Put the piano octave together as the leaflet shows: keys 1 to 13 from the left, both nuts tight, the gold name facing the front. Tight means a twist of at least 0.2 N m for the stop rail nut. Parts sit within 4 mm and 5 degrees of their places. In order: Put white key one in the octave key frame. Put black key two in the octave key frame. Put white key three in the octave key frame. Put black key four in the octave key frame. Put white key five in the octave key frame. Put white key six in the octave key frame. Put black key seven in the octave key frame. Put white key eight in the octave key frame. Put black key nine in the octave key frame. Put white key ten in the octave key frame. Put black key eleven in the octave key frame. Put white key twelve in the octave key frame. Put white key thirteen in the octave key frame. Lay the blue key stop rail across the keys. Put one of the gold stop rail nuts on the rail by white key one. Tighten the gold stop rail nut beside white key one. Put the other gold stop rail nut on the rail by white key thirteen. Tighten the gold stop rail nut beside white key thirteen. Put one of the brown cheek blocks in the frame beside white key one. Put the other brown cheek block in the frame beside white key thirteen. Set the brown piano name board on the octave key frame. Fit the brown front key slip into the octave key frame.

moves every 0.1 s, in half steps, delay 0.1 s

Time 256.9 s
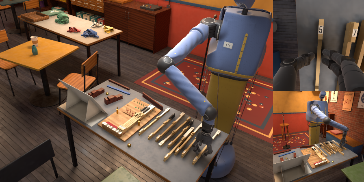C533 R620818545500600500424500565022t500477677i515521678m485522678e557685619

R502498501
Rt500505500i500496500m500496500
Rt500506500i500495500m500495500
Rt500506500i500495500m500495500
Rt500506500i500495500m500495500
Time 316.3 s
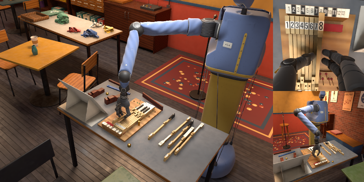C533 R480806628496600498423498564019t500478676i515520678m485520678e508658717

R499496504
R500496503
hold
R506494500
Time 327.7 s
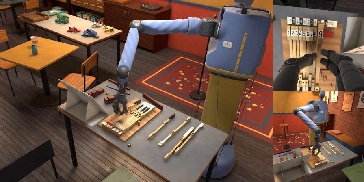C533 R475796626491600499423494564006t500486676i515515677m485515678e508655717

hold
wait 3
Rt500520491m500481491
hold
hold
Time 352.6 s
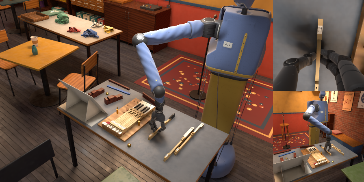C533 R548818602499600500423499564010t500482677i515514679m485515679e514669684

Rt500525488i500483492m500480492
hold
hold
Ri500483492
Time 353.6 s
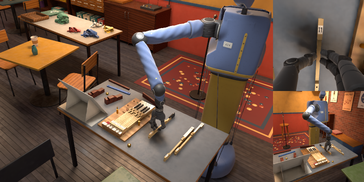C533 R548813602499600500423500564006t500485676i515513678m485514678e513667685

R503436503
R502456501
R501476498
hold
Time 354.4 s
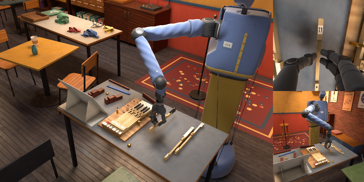C533 R548801602499600500423500564006t500485676i515513678m485514678e512660688

R489452506
R473446513
R445460524
R419476533502500501500
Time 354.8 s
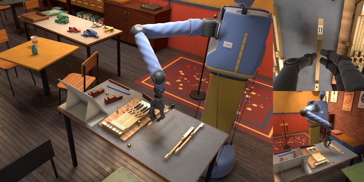C533 R543791604499600500423500563006t500485676i515513678m485514678e511656693

R402486540500500503500e490486560
R397490543500502503500
R394490543502502504500
R394490543502500504500
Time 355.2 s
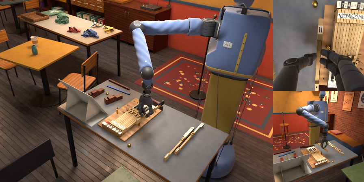C533 R521789613498600500423499564006t500485676i515513678m485514678e509653706

R395490541500500506500
R394490543e497498543
R397490543e497494537
R397490543500500506500e499496528
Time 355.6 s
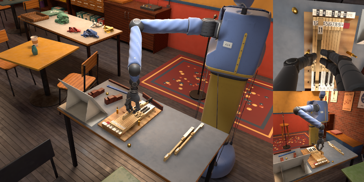C533 R497788623496600500423497564006t500485676i515513678m485514678e508652718

R400492543e499504526
R410498536e498506514
R433520529500500503500e498512499
R459540517e500520484
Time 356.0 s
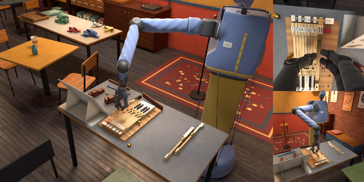C533 R475788631494600500423496564006t500485676i515513678m485514678e508652724

R484542510e500522482
R499530502e500514482
R504514501
hold
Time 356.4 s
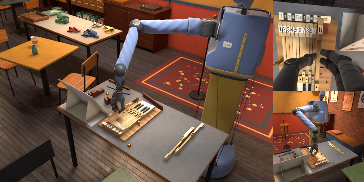C533 R471797633493600500423495564006t500485676i515513678m485514678e508655722

hold
hold
hold
hold
hold
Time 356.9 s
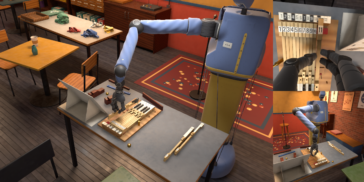C533 R471797633493600500423495564006t500485676i515513678m485514678e508655722

R503504500
R502512501500500503500
R502514501
R504512501
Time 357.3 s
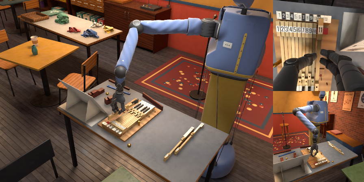C533 R471799633492600500423494564006t500485676i515513678m485514678e508656721

R506506500
R507502498
R506502500500502500500
R503504503
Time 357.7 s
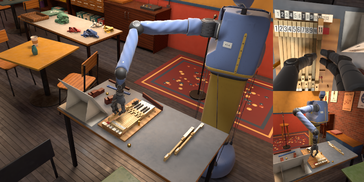C533 R471801633492600500424494564006t500485676i515513678m485514678e508657720

R502506501
R502506501
R502506501
R503506500
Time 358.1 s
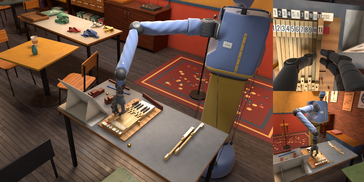C533 R471804633492600500424494565006t500485676i515513678m485513678e508658720

R504506501
R504504501
hold
hold
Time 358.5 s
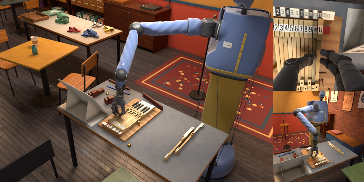C533 R471805633492600500424494565006t500485676i515513678m485514678e508659719

hold
R502498501t500512495i500491496m500490496
Rt500500501i500499500m500499500
Rt500499500i500501500m500501500
Rt500498500i500502500m500502500
Rt500497499i500504500m500504500
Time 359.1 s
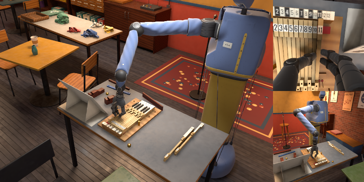C533 R471806633492600500424494565010t500483677i515515678m485515679e508659719

Rt500496499i500505500m500506499
hold
Rt500498500m500503499
Rm500501500
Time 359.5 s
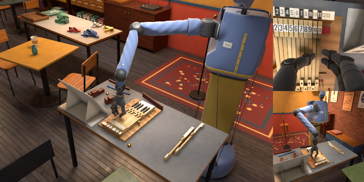C533 R471806633492600500424494565018t500479676i515519678m485520678e508659719

hold
hold
Rm500499500
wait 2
R504480501t500498500i500502500m500502500
R504462501
R510436495
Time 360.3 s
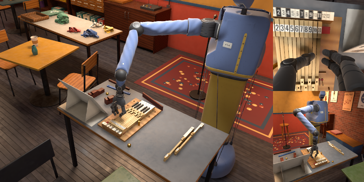C533 R471803633492600500424494565022t500477676i515521678m485521678e508658719

R520420489
R545432473501500498500
R571460458e498486469
R590486443e499494449
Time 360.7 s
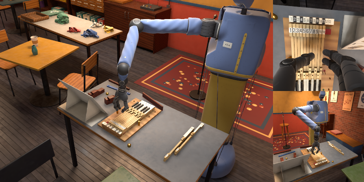C533 R478790628492600500424494565024t500476676i515522678m485523678e508654723

R602502435500500497500e501502440
R605512437
R605510437500500497500
R608510437
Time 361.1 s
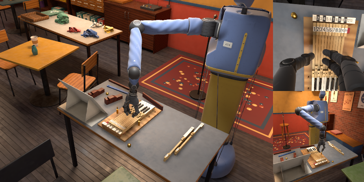C533 R499791614493600500424495565024t500476676i515522678m485523678e508653712

R606510436500500497500e510512421
R605510434500500497500e514508417
R605510434
R606510436500500497500
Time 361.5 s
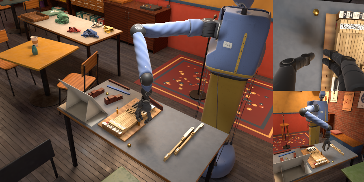C533 R522794600495600500424496565024t500476676i515522678m485523678e510655695

R608512437
R603510436500500497500
R605512434e532518411
R606512436500500497500e535520414
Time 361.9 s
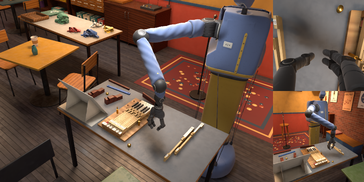C533 R545797585496600501424497565024t500476676i515522678m485523678e516659676

R605510437e538520416
R605510437498500499500e541522419
R603510436497500497500e544526422
R595510439e544522427
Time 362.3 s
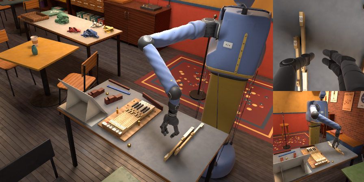C533 R565800572498600501424498565024t500476676i515522678m485523678e524663656

R587510448500500497500
R563506464
R537500479
R518498492
